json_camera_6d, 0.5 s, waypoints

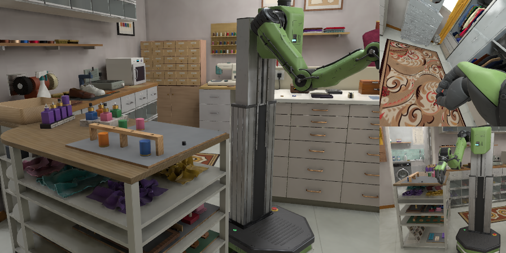R 730 -56 1076, 5 98 19, 59 13 -80, 6, tips 14 36 124, 25 57 126, 6 57 125, -10 37 62. Base. Camera 1260, -2 -97 -24
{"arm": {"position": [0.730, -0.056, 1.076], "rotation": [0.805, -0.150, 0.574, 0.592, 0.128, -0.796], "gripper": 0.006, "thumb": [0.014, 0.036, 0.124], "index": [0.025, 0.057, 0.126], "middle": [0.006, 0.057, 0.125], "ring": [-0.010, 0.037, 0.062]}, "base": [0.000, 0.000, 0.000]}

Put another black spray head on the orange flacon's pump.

{"arm": {"position": [0.730, -0.057, 1.077], "rotation": [0.805, -0.151, 0.574, 0.592, 0.126, -0.796], "gripper": 0.000, "thumb": [0.017, 0.055, 0.117], "index": [0.021, 0.044, 0.121], "middle": [0.006, 0.049, 0.121], "ring": [-0.010, 0.037, 0.062]}, "base": [-0.121, 0.001, -0.014]}
